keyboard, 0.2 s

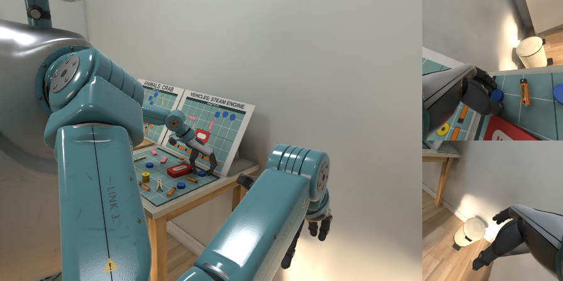R 188 357 423, 0 100 0, 71 0 70, 96, tips 15 -12 123, 21 106 124, 4 106 125. L -14 480 965, 0 100 0, -100 0 0, 35, tips 15 -22 124, 23 -73 125, 7 -70 125. Base. Camera 1242, 2 34 94, 100 -4 0

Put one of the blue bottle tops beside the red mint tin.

L> r15 middle 0 -3 0
